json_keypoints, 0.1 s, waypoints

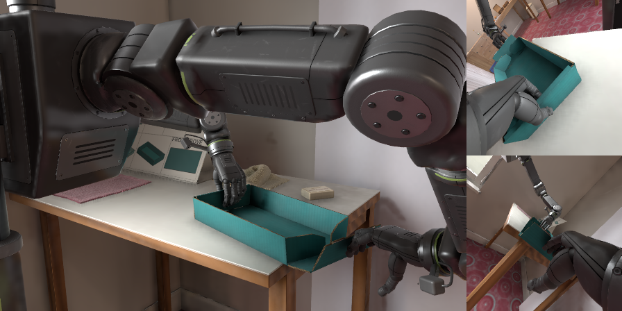R 313 -437 759, 22 50 -84, 34 76 55, 64, tips 13 2 104, 17 77 106, 3 78 105, -10 77 102, -23 76 91. L 474 -47 766, 6 12 -99, 47 87 14, 3, tips 14 -32 103, 14 -48 103, 3 -47 103, -10 -45 101, -23 -50 91. Base. Camera -332 -597 1082, 82 53 -20, 54 -84 -1
{"right": {"points": [286.3, -496.8, 859.4, 298.9, -468.7, 736.0, 327.5, -404.8, 781.9], "thumb": [12.9, 1.5, 104.5], "index": [17.4, 77.4, 105.5], "middle": [3.2, 78.4, 105.3], "ring": [-10.5, 77.3, 101.8], "little": [-23.1, 76.5, 91.2]}, "left": {"points": [466.3, -61.1, 884.7, 479.2, -36.6, 767.4, 468.3, -56.6, 764.3], "thumb": [14.0, -31.9, 102.9], "index": [13.7, -47.9, 103.4], "middle": [3.0, -47.0, 102.7], "ring": [-10.4, -45.0, 101.0], "little": [-22.5, -50.0, 91.2]}, "base": [0.0, 0.0, 0.000]}

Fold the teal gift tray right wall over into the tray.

{"right": {"points": [287.7, -495.0, 868.1, 301.3, -464.4, 746.3, 327.9, -404.2, 790.0], "thumb": [12.9, 5.8, 104.5], "index": [17.4, 75.9, 105.5], "middle": [3.2, 76.5, 105.2], "ring": [-10.5, 75.0, 101.8], "little": [-23.1, 76.5, 90.8]}, "left": {"points": [466.7, -60.5, 882.0, 479.1, -37.1, 764.5, 469.3, -55.1, 761.8], "thumb": [17.5, -63.4, 84.5], "index": [17.0, -30.7, 95.5], "middle": [3.8, -39.0, 98.8], "ring": [-10.0, -41.9, 99.6], "little": [-22.5, -50.1, 91.2]}, "base": [0.5, 0.0, 0.000]}
